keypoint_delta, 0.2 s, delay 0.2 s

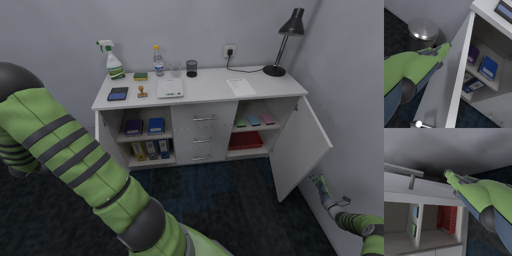R 646 903 478, -63 1 78, 68 50 54, 31, tips 63 122 85, 27 162 112, 4 174 119. L -461 660 465, 70 63 35, 66 -37 -66, 31, tips 63 -122 85, 27 -162 112, 4 -174 119. Camera 1446, 0 71 70, 100 0 0

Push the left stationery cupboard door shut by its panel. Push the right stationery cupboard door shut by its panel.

R513516528487497486487508493i500500500 L507507526506498456522506452t500500500i500500500
